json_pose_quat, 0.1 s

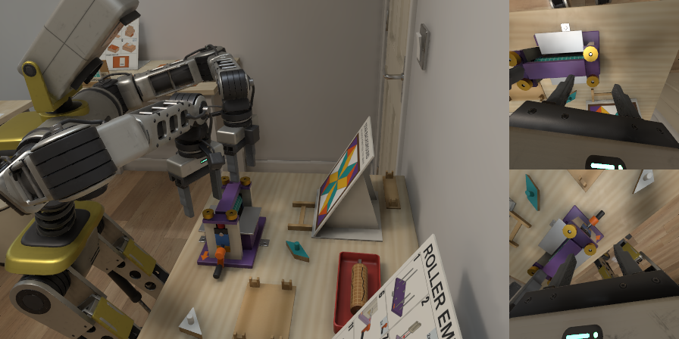R 346 -122 967, 0 0 -100, -63 -78 0, 70. L 419 20 963, 0 0 -100, 42 91 0, 70. Base. Camera 535 -863 1456, -9 87 -49, 100 5 -8
{"right": {"position": [0.346, -0.122, 0.967], "rotation": [0.001, -0.943, 0.333, 0.003], "gripper": 0.070}, "left": {"position": [0.419, 0.020, 0.963], "rotation": [0.001, 0.213, 0.977, 0.000], "gripper": 0.070}, "base": [0.000, 0.000, 0.000]}

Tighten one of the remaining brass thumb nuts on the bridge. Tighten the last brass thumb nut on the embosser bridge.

{"right": {"position": [0.331, -0.145, 0.984], "rotation": [0.001, -0.991, 0.134, 0.003]}, "left": {"position": [0.409, 0.033, 0.974], "rotation": [0.001, 0.005, 1.000, 0.000]}}
